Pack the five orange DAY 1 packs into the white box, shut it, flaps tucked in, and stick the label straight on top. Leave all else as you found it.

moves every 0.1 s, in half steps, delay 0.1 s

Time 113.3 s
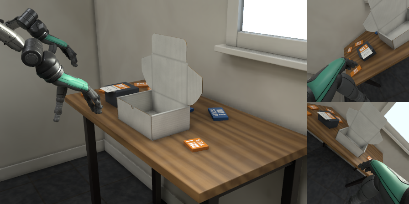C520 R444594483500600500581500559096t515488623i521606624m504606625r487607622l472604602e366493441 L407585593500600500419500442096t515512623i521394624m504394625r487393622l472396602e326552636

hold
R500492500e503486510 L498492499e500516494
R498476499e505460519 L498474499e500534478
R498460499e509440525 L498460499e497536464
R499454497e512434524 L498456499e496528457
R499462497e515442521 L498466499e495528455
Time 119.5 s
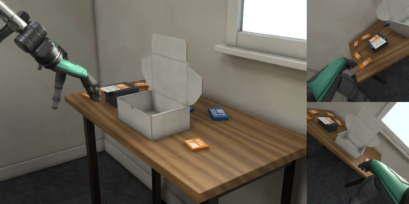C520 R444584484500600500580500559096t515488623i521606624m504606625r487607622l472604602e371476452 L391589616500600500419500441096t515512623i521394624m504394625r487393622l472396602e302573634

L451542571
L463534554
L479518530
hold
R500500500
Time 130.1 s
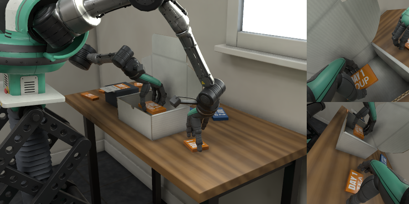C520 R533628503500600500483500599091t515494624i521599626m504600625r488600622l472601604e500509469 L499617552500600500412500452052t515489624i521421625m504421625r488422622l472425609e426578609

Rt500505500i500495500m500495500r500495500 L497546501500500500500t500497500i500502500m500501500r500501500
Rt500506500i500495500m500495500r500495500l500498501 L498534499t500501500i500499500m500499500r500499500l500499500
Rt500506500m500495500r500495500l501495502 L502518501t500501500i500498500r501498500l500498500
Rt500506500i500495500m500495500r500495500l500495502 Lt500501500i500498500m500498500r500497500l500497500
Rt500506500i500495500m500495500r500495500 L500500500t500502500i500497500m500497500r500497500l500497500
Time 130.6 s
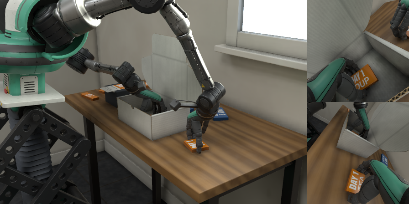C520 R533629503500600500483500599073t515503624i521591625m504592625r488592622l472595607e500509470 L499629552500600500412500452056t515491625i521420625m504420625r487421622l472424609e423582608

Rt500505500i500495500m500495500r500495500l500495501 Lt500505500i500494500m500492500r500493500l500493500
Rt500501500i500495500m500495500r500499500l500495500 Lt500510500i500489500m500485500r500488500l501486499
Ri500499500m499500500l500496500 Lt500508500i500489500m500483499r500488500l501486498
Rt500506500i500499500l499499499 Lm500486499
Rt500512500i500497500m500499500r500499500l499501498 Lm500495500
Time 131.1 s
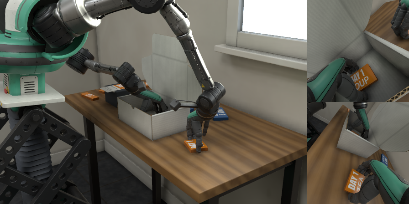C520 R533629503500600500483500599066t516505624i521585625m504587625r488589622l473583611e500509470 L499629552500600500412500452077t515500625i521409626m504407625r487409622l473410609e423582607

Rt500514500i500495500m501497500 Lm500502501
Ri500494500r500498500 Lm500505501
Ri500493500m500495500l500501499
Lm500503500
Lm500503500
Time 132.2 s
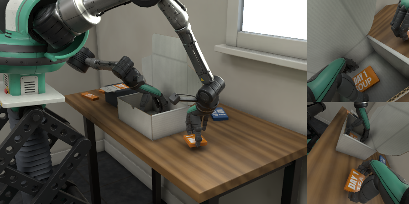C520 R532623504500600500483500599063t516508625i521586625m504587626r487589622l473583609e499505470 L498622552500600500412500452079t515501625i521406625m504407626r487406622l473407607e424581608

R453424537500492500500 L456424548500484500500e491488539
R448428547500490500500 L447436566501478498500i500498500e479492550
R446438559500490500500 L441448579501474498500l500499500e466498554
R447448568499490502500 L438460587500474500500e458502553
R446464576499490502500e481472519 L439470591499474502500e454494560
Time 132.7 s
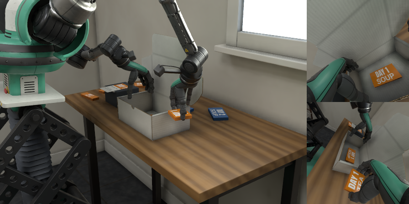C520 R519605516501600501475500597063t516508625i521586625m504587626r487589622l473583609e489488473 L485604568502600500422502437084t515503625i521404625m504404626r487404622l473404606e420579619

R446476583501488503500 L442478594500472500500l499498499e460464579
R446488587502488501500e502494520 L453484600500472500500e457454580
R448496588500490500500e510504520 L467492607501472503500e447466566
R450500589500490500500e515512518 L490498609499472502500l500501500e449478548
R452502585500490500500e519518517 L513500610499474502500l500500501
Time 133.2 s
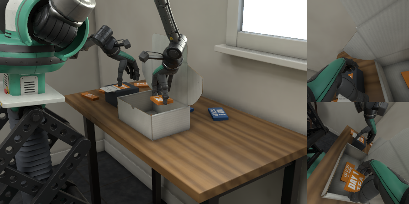C520 R506601538500600500466500594063t516508625i521586625m504587626r487589622l473583609e488484479 L473600594502600500440501420084t515503625i521404625m504404626r487404622l472402606e407572637

R458504572500492500500e520520515 L527504611499474502500
R468502555502494501500e517518512 L532506609501474503500l500499500
R483500530e511512506 L533508607502474501500
Re504506499 L531512606500472500500
L525520606500472500500
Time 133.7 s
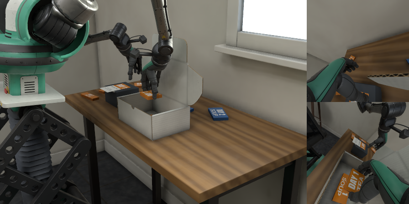C520 R497601552500600500460500592063t516508625i521586625m504587626r487589622l473583609e492487484 L481602623500600500461500408084t515503625i521404625m504404626r487404622l472402606e400568644

L516526607500474500500
R500500500 L505530608503474499500
L497532607503474499500
L493534606502472501500
L495534606500472500500e499494504
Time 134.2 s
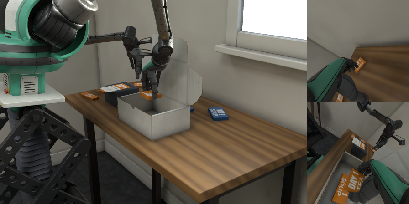C520 R497601552500600501461500592063t516508625i521586625m504587626r487589622l473583609e492488483 L483609651500600500484500401084t515503625i521404625m504404626r487404622l472402606e396567646

L502536604500472500500e513492498
L508536600502472501500e528494493
L514534583502476501500
L514526562503482499500
L509512535503490499500
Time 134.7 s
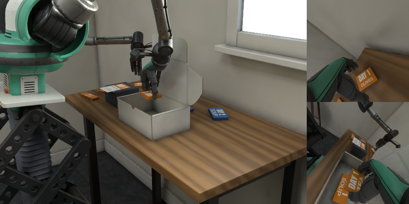C520 R497602552500600501461500592063t516508625i521586625m504587626r487589622l473583609e492488483 L485618676499600499508499400084t515503625i521404625m504404626r487404622l472402606e401565645

hold
hold
hold
R500522500 L501520490t500498500i500502500m500502500r500502500
R500546500 L503540484500502500500t500496500i500505500m500505500r500504500l500502501
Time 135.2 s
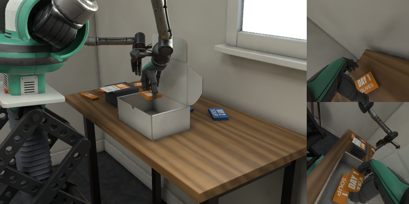C520 R497602552500600501461500592063t516508625i521586625m504587626r487589622l473583609e492488483 L486619679500600500511500401084t515503625i521404625m504404626r487404622l472402606e403565644

R502570501 L505550487500504500500
R504580499e537558521 L502544494t500496500i500505500m500505500r500504500l500503501
R503572499498500499500 L501526498t500496500i500505500m500505500r500504500l500504502
R500554500t499509500i500495500m500497500 Li500505500m500505500r500504500
R499538502t500503500i500498500m500499500r500499500 Lt500497500i500505500m500505500r500504500l500504502
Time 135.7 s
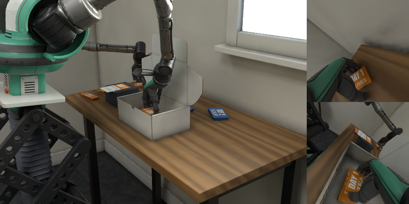C520 R498620552500600499460501592063t516508625i521586625m504587626r487589622l473583609e500500488 L486629677500600500509500400071t515497625i521412625m504411625r487410622l472406608e404569641

R500530500t500499500i500501500m500501500r500501500 Lt500497500i500505500m500505500r500504500l501508501
R501518498t500499500i500502500r500502500l500502500 Lt500497500i500505500m500505500r500504500
Rt500499500i500502500m500502500r500503500l500503500 Lt500496500i500505500m500505500r500505500
Rt500498500i500503500m500503500r500503500l500503500 Li500505500m500505500r500505500l500504500
Rt500494500i500505500m500506500r500506500l501504500 Lt500496500i500505500m500505500r500505500l500506500
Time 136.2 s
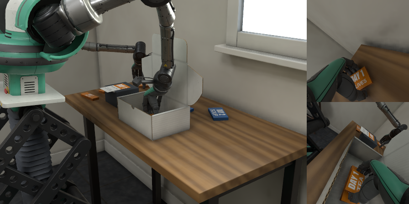C520 R498625552500600499460501592068t516506625i521588625m504589626r487591622l473586609e503506488 L486629677500600500509500400059t515493625i521419625m504418625r488416622l473415609e404569641

Rt500489500i500510500m500510500r500510500l500510497 Lt500496500i500505500m500505500r500505500
Ri500509500r500508500l500509497 Lt500496500i500505500m500505500r500505500l500505500
Rr500504500l499508497 Lt499500500i500501500m500501500r500506500l500505500
Ri500502500l500504499 Lt500495500i500502500r500506500
Rl500503499 Lt500490499i500503499m500501499r500501500
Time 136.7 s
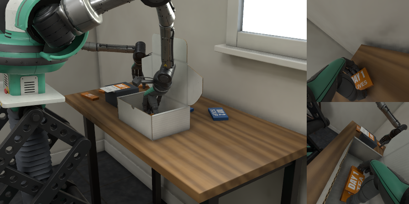C520 R498625552500600499460501592089t516495625i521599625m504599626r487600622l472597606e503506488 L486629677500600500509500400054t515492625i521423626m504422626r487423622l473424609e404569641

Lt500486499i500505499m500502499r500501499
R500494500 L500496500r500502499
R500474500 L499476496t499487499i500508499m500505499r500502499l500502500
R499450497500502500500 L500452487501502498500
R497426490500510500500 L501440460501512498500
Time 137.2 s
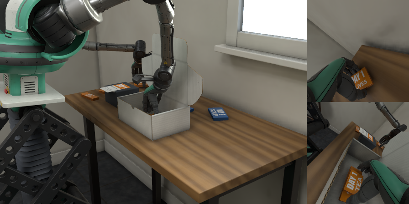C520 R498622552500600500461500592090t516495624i521599626m504599626r487600622l472599605e502504488 L486626676500600500509500400051t516489624i521423625m504423625r487423622l473426609e404569642

R496414480500518500500t499503500i500498500m500498500r500498500l500498501 L501442430501522498500m500504500e474490519
R504416463500526500500t499508500i500492500m500492500r500492500l500493503 L499450411499530497500e471492517
R513426450500532500500t500512500i500489500m500489500r500488500l500490504 L497458404499534497500
R523446440499536502500t500511500i500489500m500489500r500488500l500490503 L497462406498538499500
R529468434499538502500t500510500i500489500m500488500r500488500l500490501 L497462410500538500500
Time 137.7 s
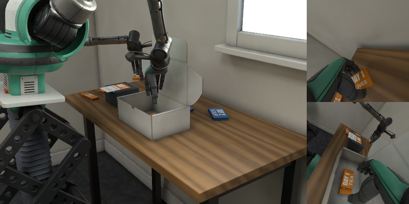C520 R500601544501600500481500598071t515504625i521590626m504591626r487591622l472591608e490487477 L486613656503600500486501401051t515489625i521424625m504423625r487423621l473427609e397567646

R532480431497538501500t500511500i500489500m500488500r500488500l500488500 L493458415500538500500
R534482431498538499500t500510500i500489500m500488500r500488500l500488500 L491458416500538500500
R534482431498538499500t500509500i500490500m500494500r500494500l500495500 L481456415501538498500e485488512
R534484431498538499500t500503500i500494500m500494500r500495500l500496500 L471458412501536498500e483488511
R534484433498538499500t500503500r500497500 L462462408500532500500e485494507
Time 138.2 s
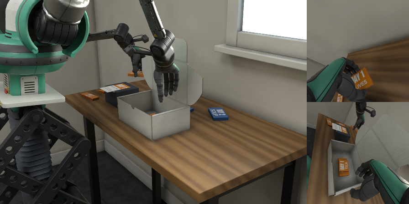C520 R508596526500600500517500599042t515518625i521574626m504576626r487576622l472576609e478481463 L483602633504600500453502412051t515489625i521424625m504423625r487423621l473427609e393565648

R536484438498538499500t500499500i500498500m500499500r500497500 L456468406499530502500e491500501
R538486445500538500500t500505499i500497499m500498499 L459474403497526501500e503504497
R540486451500538500500t500502500i500499500 L465480399497524501500e516508491
R540488457498538499500t500504499i500499499 L477486395497524501500e534514482
R542488464497538501500t500501500i500502500 L491492391497524501500e550518473
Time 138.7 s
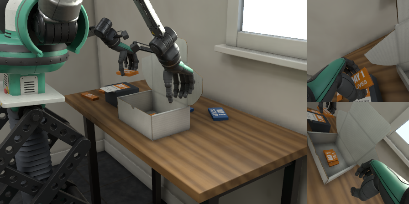C520 R518592511500600501550499587035t515521624i521571625m504572625r487573622l472575609e468479456 L473595608503600499432502427051t515489625i521424625m504423625r487423621l473427609e392565648

R543488468499538502500i500501500 L511500394497522501500e566520462
R543488473500538500500 L530504396499520502500e578518451
R546490478498538499500 L547510402501518503500e581512443
R546490482498538499500 L556512405502516501500e579506438
R547490487500538500500 L561514409500514500500e573504436
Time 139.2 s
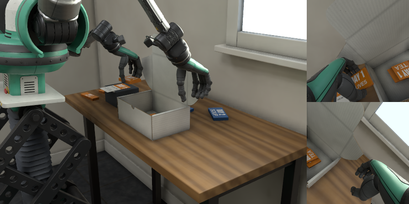C520 R529589503499600500576501564034t515522624i521572625m504572625r487573622l472575609e467477457 L479596581502600499420501441051t515489625i521424625m504423625r487423621l473427609e410570637

R544490490500538500500 L562516412500514500500e568502433
R546488490499538497500 L564516412500514500500e563498429
R546488489499538497500e514506503 L562518413502512501500e555494426
R546490489500536500500e517514493 L552516425502510501500e544494435
R546492489500536500500e518520485 L539512442500506500500e535484453
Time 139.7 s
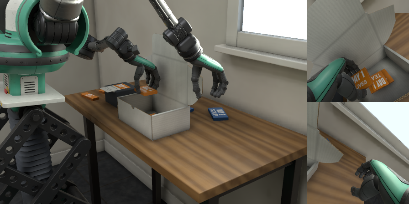C520 R542586500500600500594500534034t515522624i521572625m504572625r487573622l472575609e470477460 L495601558500600500413500451051t515489625i521424625m504423625r487423621l473427609e428570618

R539492490500532500500e516526478 L523506470e521486477
R530492493500526500500e511526474 L510502491
R515494499
R504496501501504498500
R500498500
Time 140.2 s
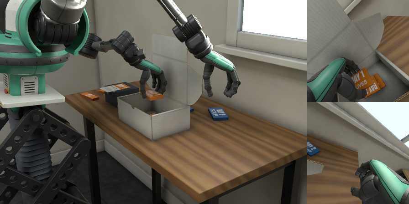C520 R550585499499600500599501513034t515522624i521572625m504572625r487573622l472575609e473482456 L499602552500600500412500452051t515489625i521424625m504423625r487423621l473427609e433567612

L499498502500502500500
hold
L500500500
L498504499
L498520499
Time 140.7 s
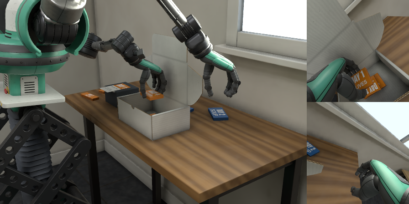C520 R550585498500600500599500513034t515522624i521572625m504572625r487573622l472575609e473482456 L499602552500600500412500453051t515489625i521424625m504423625r487423621l473427609e433567612

L500538500m500504499r501501500
L499558502
L497570501
L497562501
L498544499t499491499i500505499m500503499r500501500e492510499
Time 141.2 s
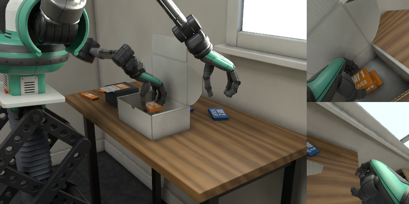C520 R550585498500600500599500513034t515522624i521572625m504572625r487573622l472575609e473482456 L499615552500600500412500453051t515489625i521424625m504423625r488422622l473427609e430572612

L500534500t500497500i500502500m500501500e496504499
L500528500t500501500i500499500m500499500r500499500l500499500
L497518501t500501500i500498500m500498500r500498500l500498500
Lt500501500i500498500m500498500r500497500l500497500
Lt500502500i500498500m500497500r500497500l500497500
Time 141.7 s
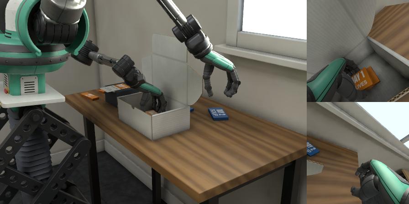C520 R550585498500600500599500513034t515522624i521572625m504572625r487573622l472575609e473482456 L499623552500600500412500453055t515492624i521422625m504421625r488421622l473426609e428574611

L500494500t500505500i500493500m500493500r500493500l500493500
L500474500t500509500i500487500m500488500r500488500l500484499
L497452503t500501500i500495500m500496500r500496500l500490500
L481438517500506500500t499500500i500497500m500497500r500497500
L463434534501512498500t500497500l501501501
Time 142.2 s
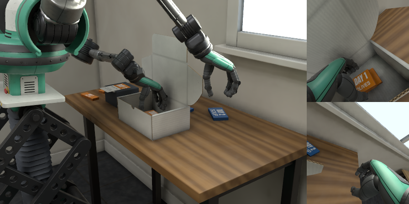C520 R550585498500600500599500513034t515522624i521572625m504572625r487573622l472575609e473482456 L498616552500600500412500453070t515497625i521412625m504412626r488412622l473411609e429573612

L447444556501518498500i500499500e466478579
L437456571502522501500e446476594
L434470581502526501500l499498499e428478598
L434480585500528500500l499497499e412476596
L438488588500528500500e396472593
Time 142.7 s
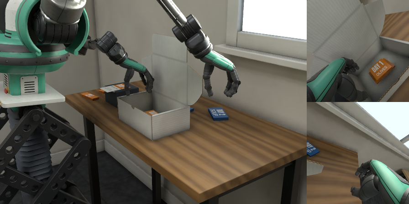C520 R550585499500600500599500513034t515522624i521572625m504572625r487573622l472575609e473482456 L483604569502600501404502471068t515495625i521412625m504412625r488411622l473412610e418568632

L441490592500528500500e385464583
L446494595502528501500e374456571
L451498597502530501500e370450558
L455500599499530502500
L456504601499530502500
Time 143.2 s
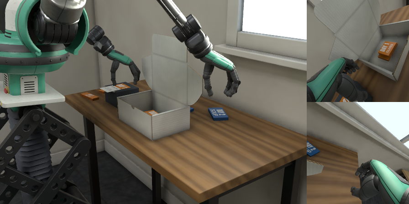C520 R550585498500600500599500513034t515522624i521572625m504572625r487573622l472575609e473482456 L469602593502600501400502497068t515495625i521412625m504412625r488411622l473411609e387558653

L458504602500532500500
L458508602500532500500
L458510602500532500500
L459512600499532502500
L459514600499532502500
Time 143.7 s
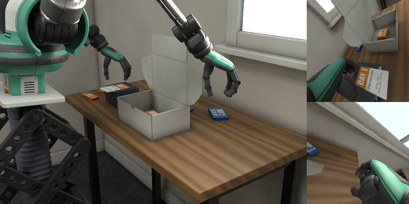C520 R549585498500600500599500513034t515522624i521572625m504572625r487573622l472575609e473482456 L458604620502600500403502526068t515495625i521412625m504412625r488411622l473411609e357544656

L458518598502532501500
L458526596502532501500
L460534592499534502500
L460542590499534502500
L464546585502532501500
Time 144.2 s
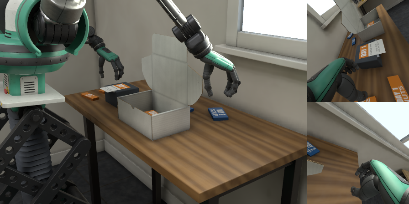C520 R549585498500600500599500513034t515522624i521572625m504572625r487573622l472575609e473482456 L447611645501600499415501552068t515495625i521412625m504412625r488411622l473411609e348539654

L471542570502526501500
L479534554502522501500
L488520530
hold
hold
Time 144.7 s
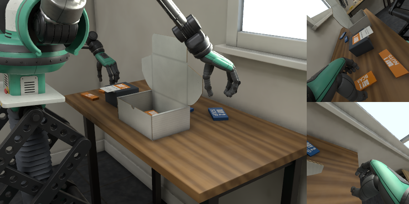C520 R550585499500600500599500513034t515522624i521572625m504572625r487573622l472575609e473482456 L441619660501600500426501567068t515495625i521412625m504412625r488411622l473411609e351543654

hold
hold
L501520503t500498500i500503500m500503500r500503500l500501500
L503540503499502502500t500496500i500505500m500505500r500505500l500503500e518510504
L504548501t500496500i500505500l500502500
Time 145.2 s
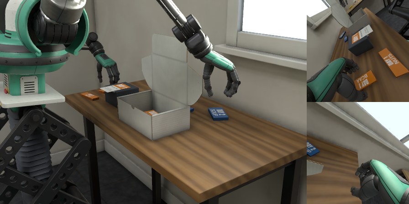C520 R549585498500600500599500513034t515522624i521572625m504572625r487573622l472575609e473482456 L441622660500600500425500567066t515495625i521413625m504413626r488413622l473413610e352543654

L504542501t500496500i500505500m500505500r500505500
L500528500t500496500i500505500m500505500r500505500
L500510500t500496500i500505500m500505500r500505500l499497498
Lt500496500i500505500m500505500r500505500l499492498
Lt500496500i500505500m500505500r500505500
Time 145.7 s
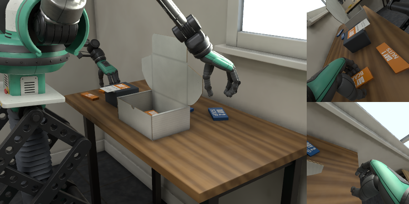C520 R550585498500600500599500513034t515522624i521572625m504572625r487573622l472575609e473482456 L442629660500600500426500567052t515488625i521421625m504421626r488421622l474417611e355546655

Lt500496500i500505500m500505500r500505500
Lt500496500i500505500m500505500r500505500
Lt500495500i500505500m500505500r500505500
Li500505500m500505500r500505500
Lt500496500i500505500m500506500r500505500
